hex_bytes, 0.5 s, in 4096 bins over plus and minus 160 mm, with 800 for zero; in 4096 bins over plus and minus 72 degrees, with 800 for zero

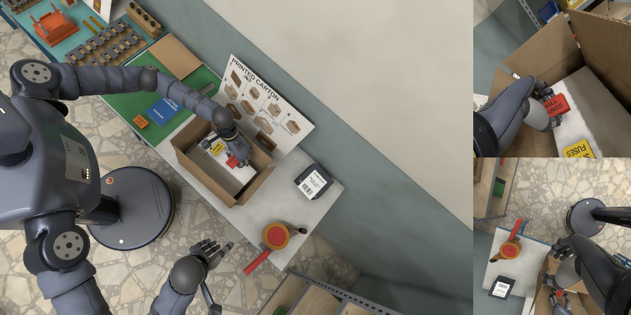R 63 797 -48, 69 57 43, -49 82 -30, 42, tips 15 18 124, 21 75 125, 4 75 125, -12 76 122, -28 78 109. L 116 976 275, -3 100 -6, -76 2 65, 35, tips 15 -21 124, 21 -71 125, 4 -71 125, -12 -71 122, -28 -67 110. Base. Camera 1969, 12 95 28, 99 -13 0

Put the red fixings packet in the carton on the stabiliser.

8008008008008008009008008008008008008008008008008008008008008008007E78009C6800800800CA7800800800800800800800800800800800800800800800800800800
